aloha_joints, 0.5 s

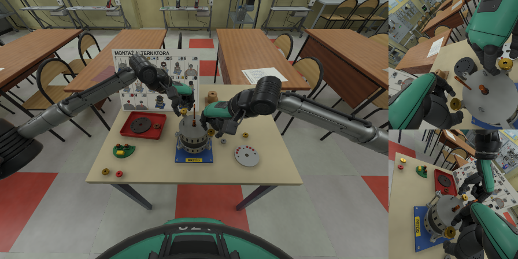R joints 57 53 -63 128 59 -65 21, 399 -60 988, 1 0 -100, 65 76 1, 21, tips 15 22 124, 15 72 126, 7 43 74, -10 40 66, -21 39 60. L joints 64 39 -63 103 66 -65 6, 499 38 988, -1 0 -100, -63 78 0, 20, tips 15 -22 124, 15 -71 125, 6 -43 74, -10 -40 66, -21 -39 59. Torso joints 315. Base. Head 0 48. Camera 104 0 1365, 63 0 -78, 0 -100 0
[1.112, 0.679, -1.100, 1.799, 1.150, -1.135, 0.106, 0.21, 0.015, -0.022, 0.124, 0.015, -0.071, 0.125, 0.006, -0.043, 0.074, -0.010, -0.040, 0.066, -0.021, -0.039, 0.059, 0.996, 0.930, -1.091, 2.238, 1.026, -1.137, 0.358, 0.21, 0.015, 0.022, 0.124, 0.015, 0.072, 0.126, 0.007, 0.043, 0.074, -0.010, 0.040, 0.066, -0.021, 0.039, 0.060, 0.315, 0.000, 0.000, 0.000, -0.002, 0.837]

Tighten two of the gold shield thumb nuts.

[1.108, 0.752, -1.099, 1.835, 1.191, -1.115, 0.077, 0.21, 0.015, -0.022, 0.124, 0.015, -0.070, 0.125, 0.006, -0.044, 0.073, -0.010, -0.040, 0.066, -0.021, -0.039, 0.058, 0.978, 0.950, -1.095, 2.304, 0.991, -1.147, 0.409, 0.21, 0.015, 0.022, 0.124, 0.015, 0.072, 0.126, 0.006, 0.043, 0.074, -0.010, 0.041, 0.066, -0.021, 0.039, 0.059, 0.315, 0.000, 0.000, 0.000, -0.001, 0.837]
